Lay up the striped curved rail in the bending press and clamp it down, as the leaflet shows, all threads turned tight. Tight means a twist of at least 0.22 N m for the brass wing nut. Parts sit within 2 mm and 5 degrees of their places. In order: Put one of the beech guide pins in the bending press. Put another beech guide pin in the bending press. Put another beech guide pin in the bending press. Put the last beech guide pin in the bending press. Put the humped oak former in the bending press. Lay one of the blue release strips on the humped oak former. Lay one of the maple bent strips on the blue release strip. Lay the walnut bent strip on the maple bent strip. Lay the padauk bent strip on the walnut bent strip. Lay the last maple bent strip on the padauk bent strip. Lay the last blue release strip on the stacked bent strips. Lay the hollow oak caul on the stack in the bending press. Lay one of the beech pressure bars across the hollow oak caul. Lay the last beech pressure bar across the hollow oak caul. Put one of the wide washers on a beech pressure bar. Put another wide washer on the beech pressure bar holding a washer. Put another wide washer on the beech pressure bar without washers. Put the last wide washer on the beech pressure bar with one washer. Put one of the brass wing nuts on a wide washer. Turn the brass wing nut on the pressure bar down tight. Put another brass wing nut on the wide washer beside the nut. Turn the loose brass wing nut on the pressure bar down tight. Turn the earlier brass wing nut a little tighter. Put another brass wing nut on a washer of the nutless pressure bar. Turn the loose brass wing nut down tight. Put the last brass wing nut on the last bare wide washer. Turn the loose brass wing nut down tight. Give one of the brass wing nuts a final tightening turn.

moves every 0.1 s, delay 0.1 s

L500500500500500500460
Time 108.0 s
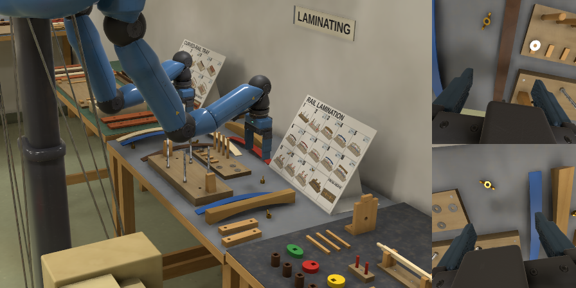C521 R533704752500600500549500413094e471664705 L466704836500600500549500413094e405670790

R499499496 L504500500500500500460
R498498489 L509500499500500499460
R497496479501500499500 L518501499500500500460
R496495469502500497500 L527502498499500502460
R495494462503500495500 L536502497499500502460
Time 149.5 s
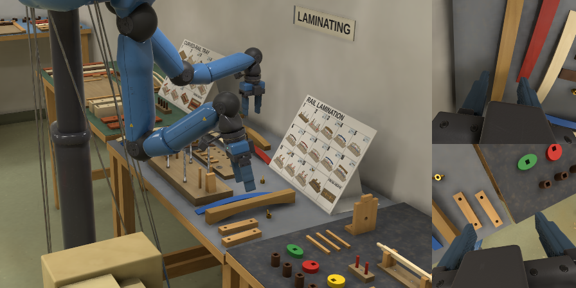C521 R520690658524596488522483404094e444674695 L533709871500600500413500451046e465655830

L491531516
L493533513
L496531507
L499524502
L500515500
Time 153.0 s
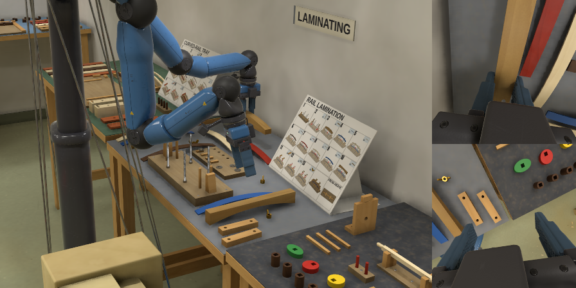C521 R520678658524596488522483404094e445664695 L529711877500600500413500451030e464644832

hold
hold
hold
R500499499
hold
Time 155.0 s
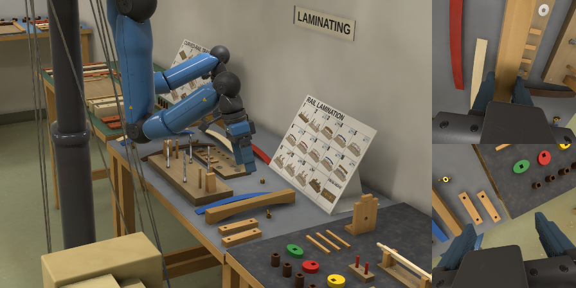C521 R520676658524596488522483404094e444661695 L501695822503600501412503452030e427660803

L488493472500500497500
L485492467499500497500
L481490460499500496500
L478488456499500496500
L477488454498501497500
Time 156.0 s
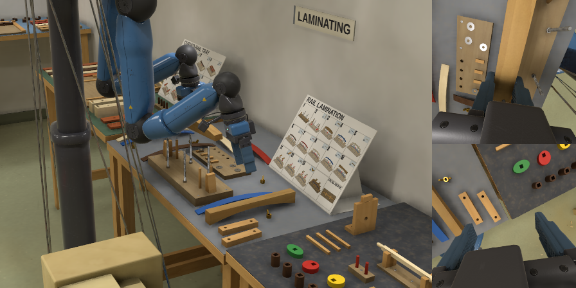C521 R520676658524596488522483404094e444661695 L480686779514599496413510452030e403659805

L490513480500500504500
L491521484501500506500
L491528487502500508500
L494525491503500507500
L497516495502500504500
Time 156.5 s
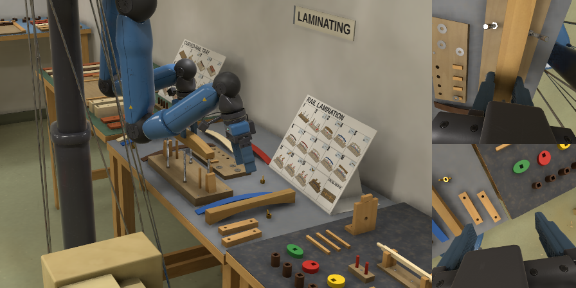C521 R520676658524596488522483404094e444661695 L474697769503600499412502452030e404659807

L498508498
hold
hold
hold
L500505501
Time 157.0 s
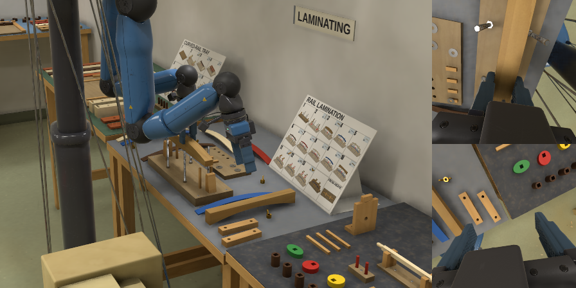C521 R520676658524596488522483404094e444661695 L474700769501600500412500452030e405660807

L500511501
L500513501
L500513500
L500517500
L499521500
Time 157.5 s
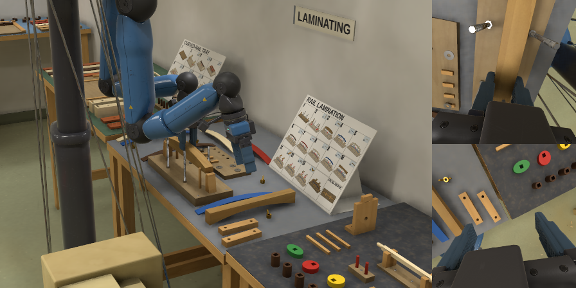C521 R520676658524596488522483404094e444661695 L474707769500600500412500452030e404659807

L500525500500500500500
L501528499
L501523498
L501517498
L501508499
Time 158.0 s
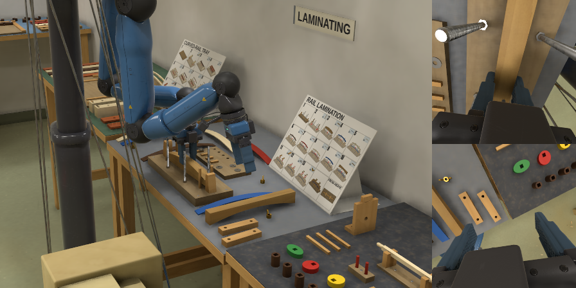C521 R520676658524596488522483404094e444661695 L474721769500600501412500452030e404659807

hold
hold
hold
hold
L500500500499500500514
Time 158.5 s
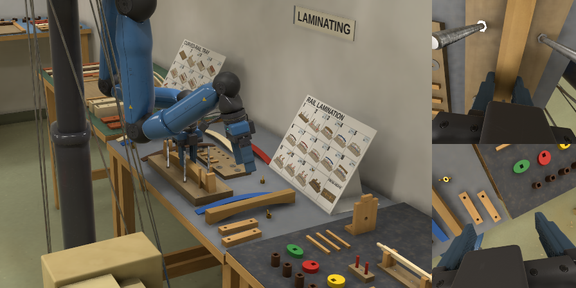C521 R520676658524596488522483404094e444661695 L474722769500600501412500452030e404659807

hold
hold
hold
hold
hold
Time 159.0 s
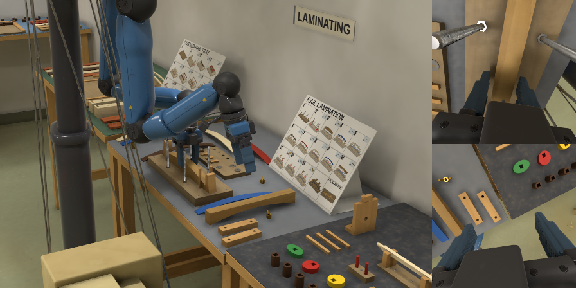C521 R520676658524596488522483404094e444661695 L474722769500600500412500452044e404659807

hold
hold
L500493500
L500484501500500500495
L499473504500498500500
L498465509500496500500
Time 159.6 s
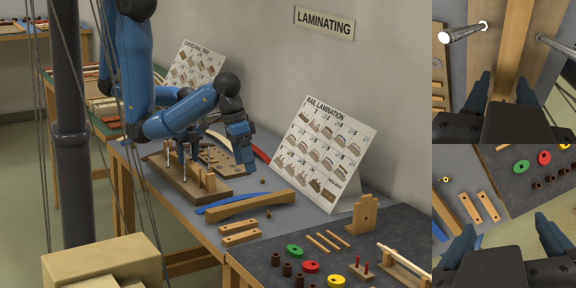C521 R520676658524596488522483404094e444661695 L474718769500600500412500452044e404659807

L497461516500494500500
L495460523501491500500
L495467525501490500500
L495476526500490500500
L494487530500488501500
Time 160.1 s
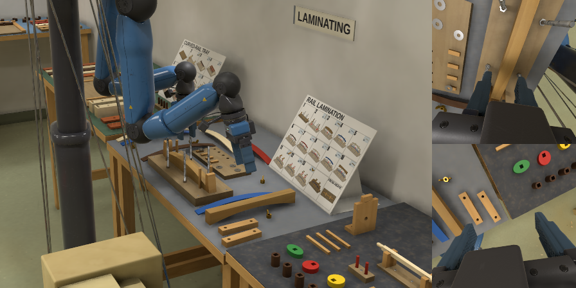C521 R520676658524596488522483404094e444661695 L472698779501600500419500441039e399659807

L494496536501485501500
L493503540501483500500
L492507542501483500500
L492508543501483500500
L492508544501482500500
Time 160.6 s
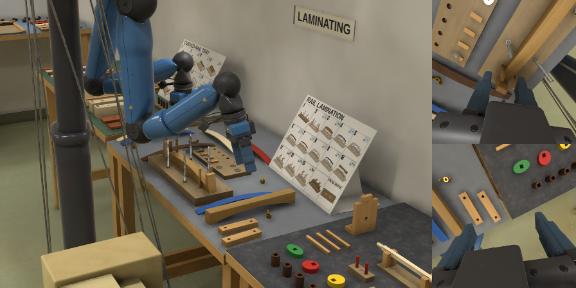C521 R520676658524596488522483404094e444661695 L468696801500600499442500419039e390656798

L492508544501482500500
L492509544501482500500
L493509544501482500500
L493508544501483500500
L492508544501483500500
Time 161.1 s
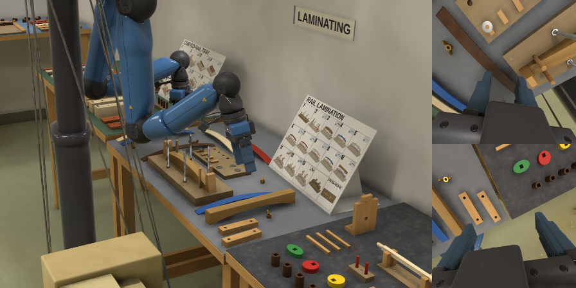C521 R520676658524596488522483404094e444661695 L464701825500600499473499404039e396657787

L491509544501482501500
L489508544501482501500
L486508543501482500500
L483509542501482500500
L481508541501483501500
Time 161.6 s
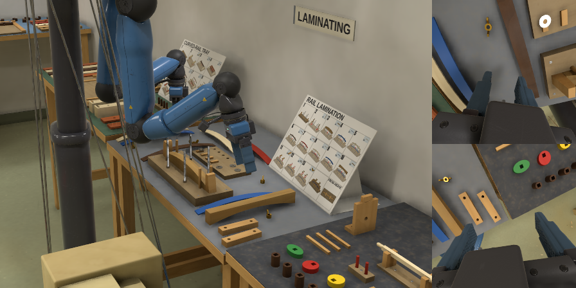C521 R520676658524596488522483404094e444661695 L459705847501600499503499400039e406659788

L478508540501483501500
L477508539501483500500
L479507536500484500500
L482506531500486501500
L486505523501490501500
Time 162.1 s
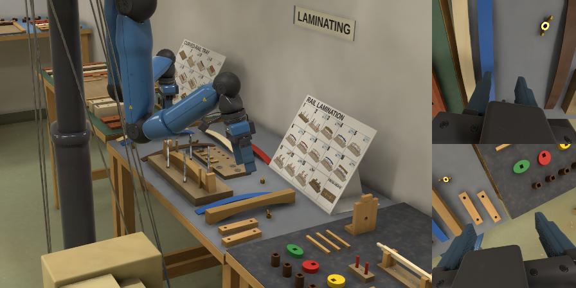C521 R520676658524596488522483404094e444661695 L447709868501600499535499406039e415660796

L491503514501494501500
L496501507501497500500
hold
hold
hold
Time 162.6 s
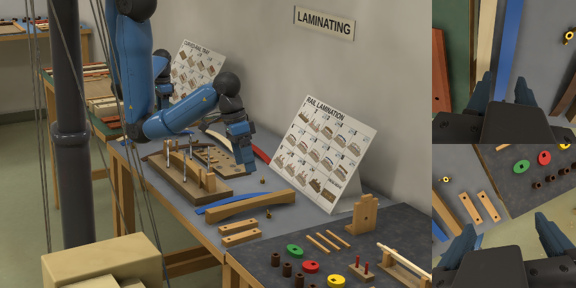C521 R520676658524596488522483404094e444661695 L443711875501600500545500411039e417661800

hold
hold
hold
L500500500
hold
hold
L500500500500500500507
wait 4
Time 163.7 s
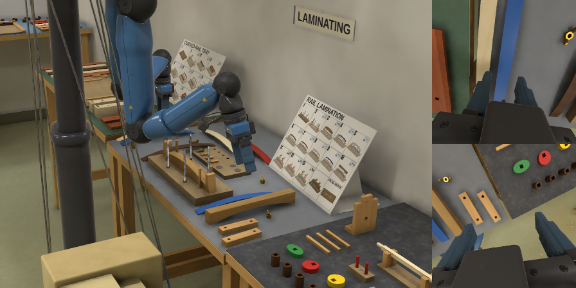C521 R520676658524596488522483404094e444661695 L443711875500600500545500411039e417661800

hold
L500501500
L498506499
L495512496500499500500
L491521493500498500500
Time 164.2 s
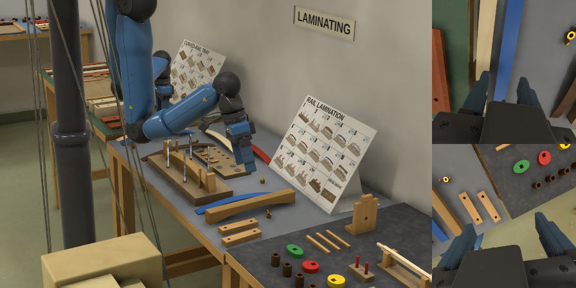C521 R520676658524596488522483404094e444661695 L443713875500600500545500411046e417661800

L489529492500498500500
L490531493
L493528495500499500500
L497521497
L500514499
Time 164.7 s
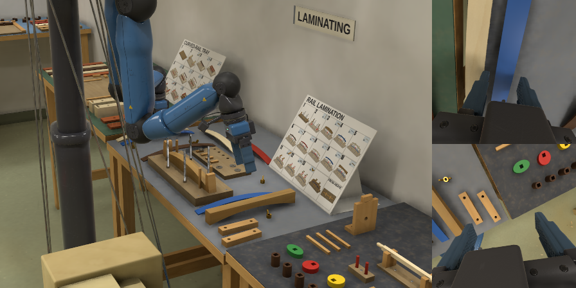C521 R520676658524596488522483404094e444661695 L438728872500600500548500412046e416660795

L500507500
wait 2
L500499500500500500460
L500500500500500500460
L500500500500500500460
hold
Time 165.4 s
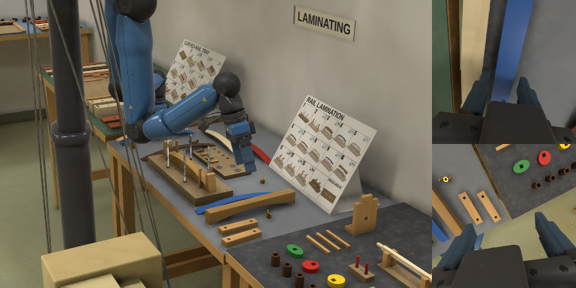C521 R520676658524596488522483404094e444661695 L438731872500600500548500412046e416660796

L500500500500500500460
L500500500500500500470
hold
hold
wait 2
L501492500
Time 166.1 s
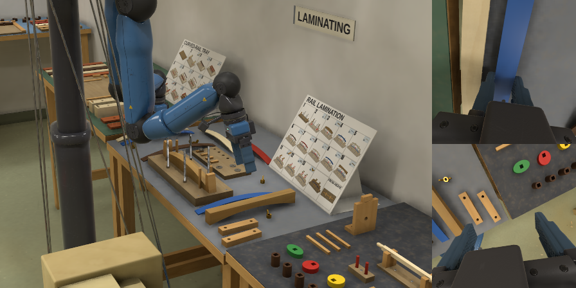C521 R520676658524596488522483404094e444661695 L438731871500600500548500412029e416660796

L504483498500501500500
L511478494500504500500
L520476489500507500500
L532479483500510500500
L540484478500513500500
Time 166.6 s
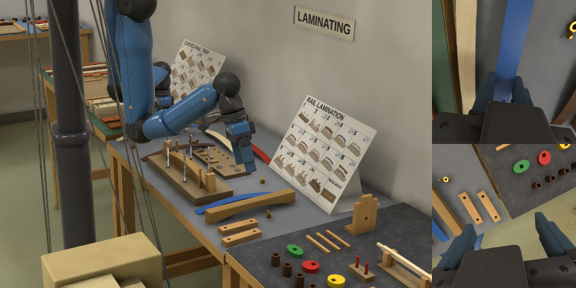C521 R520676658524596488522483404094e444661695 L447720867500600501538501408029e414660794

L541487474499515500500
L537487471499515500500
L529486467499516499500
L522485462499518499500
L516484458500519499500
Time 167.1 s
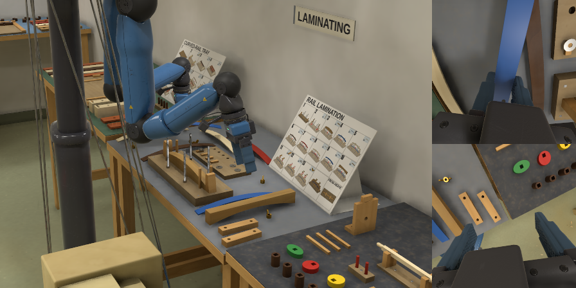C521 R520676658524596488522483404094e444661695 L466712849500600500508500400029e409660792

L512484456500519500500
L508484456499519500500
L505484455499519500500
L504484455499519500500
L504484455499519500500
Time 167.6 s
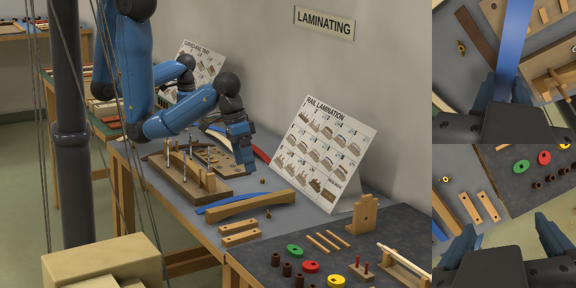C521 R520676658524596488522483404094e444661695 L470704827500600501476501403029e400659791

L504484455499518500500
L503484454499518500500
L503485455499519500500
L504487457499518499500
L504490464498515498500
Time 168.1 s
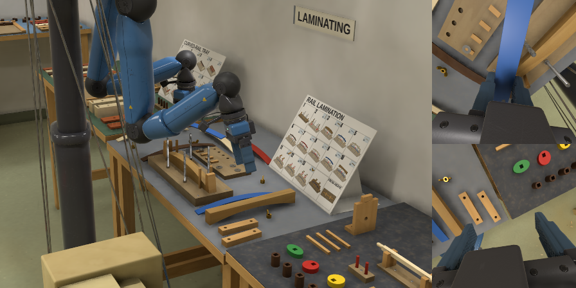C521 R520676658524596488522483404094e444661695 L471695802500600501443501418029e394658799

L504493471498512497500
L503495475499510497500
L503497476499510498500
L503499474499511499500
L502502472499512500500
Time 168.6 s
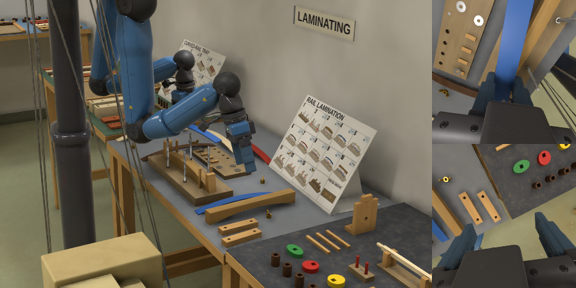C521 R520676658524596488522483404094e444661695 L473692786505600499426503433029e396658805

L502505476500510501500
L501509481500507502500
L501515480501508503500
L501520478501509503500
L501519483500507502500
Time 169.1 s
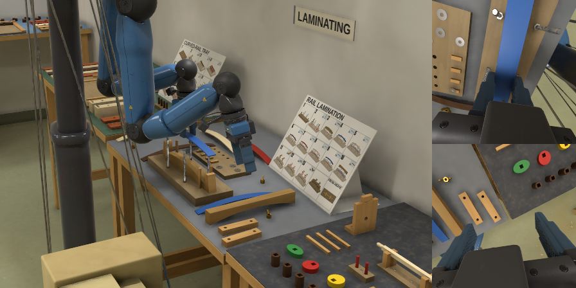C521 R520676658524596488522483404094e444661695 L474698773501600500415501447029e403659807

L501515490500504500500
L500508496500502500500
hold
hold
hold
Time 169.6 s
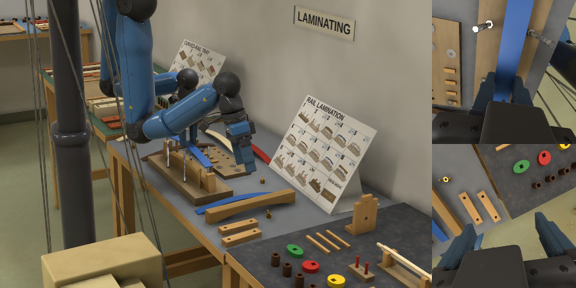C521 R520676658524596488522483404094e444661695 L474703769500600500412500452029e405660807

hold
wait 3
L499506500
L499512499
L500514500
L500515500
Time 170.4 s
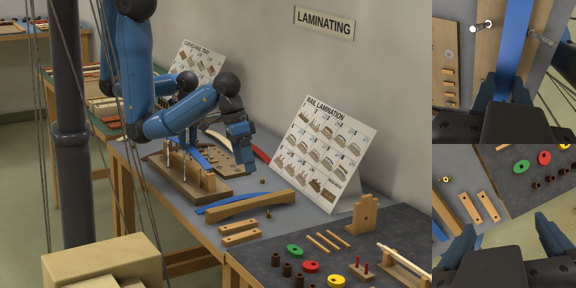C521 R520676658524596488522483404094e444661695 L474706769500600500412500452029e405659807

L500519500
L500521500
L500518500
L500514500
L500508500
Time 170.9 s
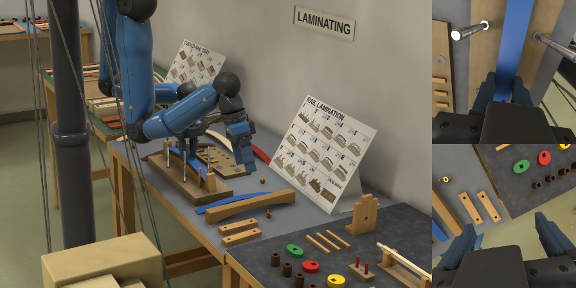C521 R520676658524596488522483404094e444661695 L474717769500600500412500452029e404659807

hold
hold
L499499500500500500515
hold
L500500500
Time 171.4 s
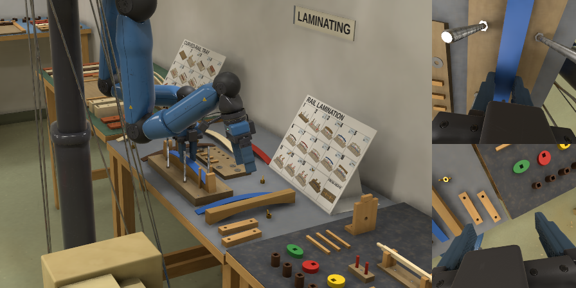C521 R520676658524596488522483404094e444661695 L474718769500600500412500452029e404659808

hold
hold
hold
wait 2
L500492501
L501483503500500500503
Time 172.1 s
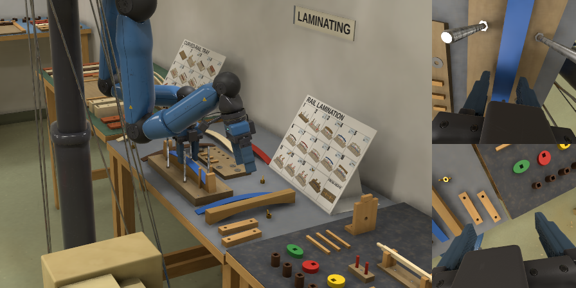C521 R520676658524596488522483404094e444661695 L474718769500600500412500452044e404659807

L504476510
L507471519
L509468529
L511468536
L513472539
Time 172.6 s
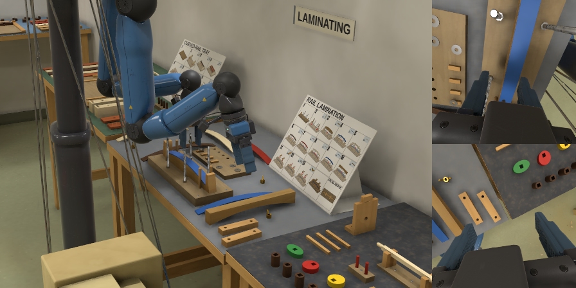C521 R520676658524596488522483404094e444661695 L477704777500600500412500452047e403659806

L514478539
L514490543
L516501547
L517509549
L517512550
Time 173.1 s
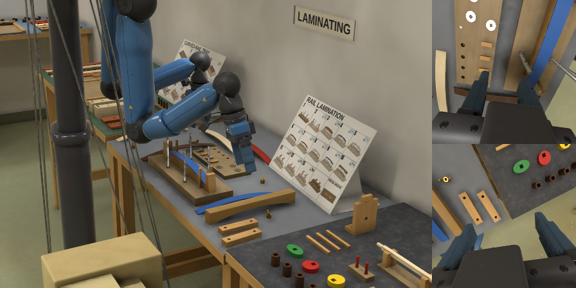C521 R520676658524596488522483404094e444661695 L485696800500600499412499452047e408660800

L516514550
L516514550
L517513550
L517513550
L517514550501501500500
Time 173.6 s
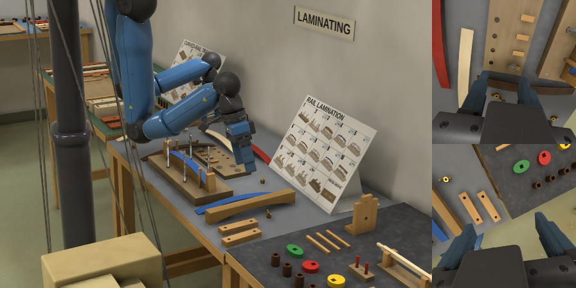C521 R520676658524596488522483404094e444661695 L494703828500600499412499452047e421660801

L517514549
L515512545
L513510539
L510508529
L506505518
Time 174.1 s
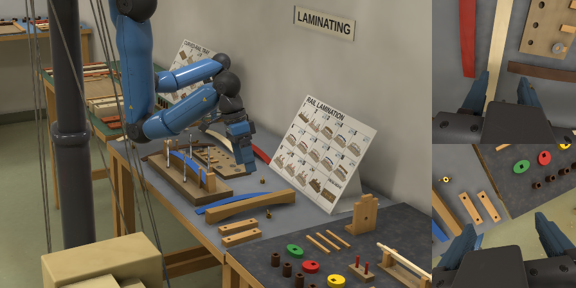C521 R520676658524596488522483404094e444661695 L503710853499600499412499453047e435658811

L503502508
hold
hold
hold
L499506502
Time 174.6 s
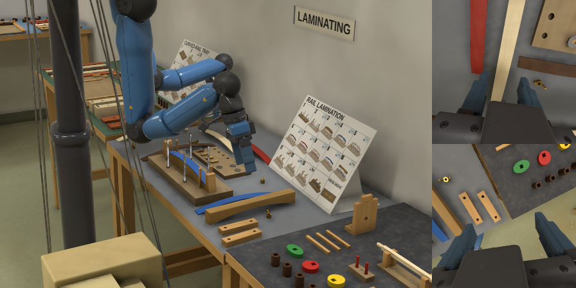C521 R520676658524596488522483404094e444661695 L504711858500600500412500453047e438657814

L497513505
L496522507
L495529508500501499500
L495531507
L497528504
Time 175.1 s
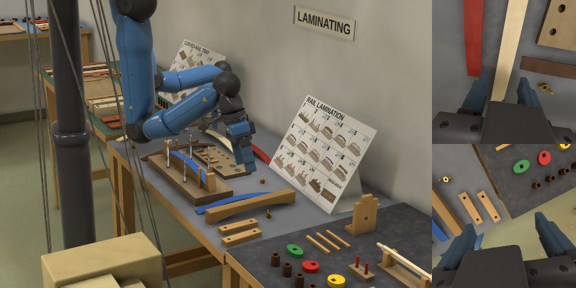C521 R520676658524596488522483404094e444661695 L503721861500600500411500454047e438657815

L499521502
L499513500
L500506499
hold
hold
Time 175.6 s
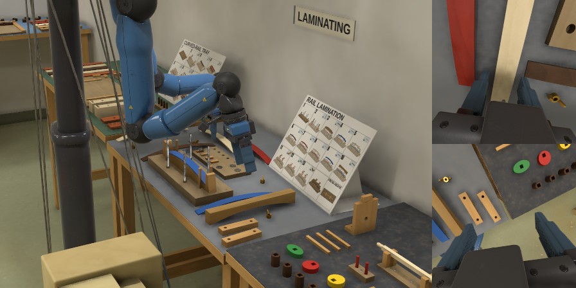C521 R520676658524596488522483404094e444661695 L502731862500600500411500454047e438657816

L499499500500500500460
L499500500500500500460
L500500500500500500460
L500500500
L500500500500500500460
L500500500500500500469
